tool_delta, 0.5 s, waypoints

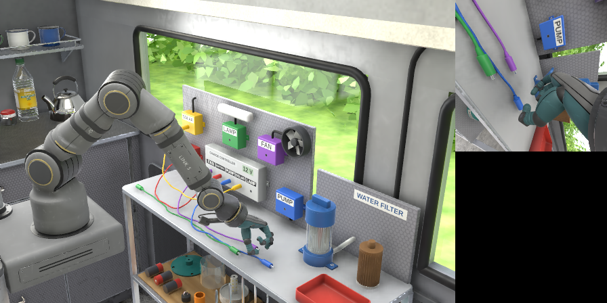R 81 712 1108, 31 88 -34, 74 0 67, 13, tips 14 21 90, 14 58 92, 5 36 62. Base. Camera 747, 0 37 93, 100 1 0

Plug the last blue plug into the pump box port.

R507501535501500501501t500500500i500500500m500500499
